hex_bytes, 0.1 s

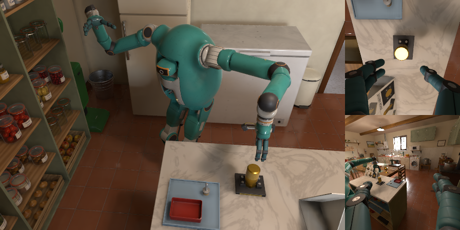R -381 533 1362, 39 7 -92, -92 -1 -39, 126, tips 0 -75 146, 12 74 147, -12 74 147. L 342 825 780, 2 100 -7, 16 7 98, 75, tips 0 47 145, 12 -46 146, -12 -46 146. Base. Camera 1047, -1 63 78, 100 2 0

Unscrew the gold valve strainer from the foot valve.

8008008008008008000008008008008008008008008008007B77F38A47BA82783B666800800800800800800800800800800800800
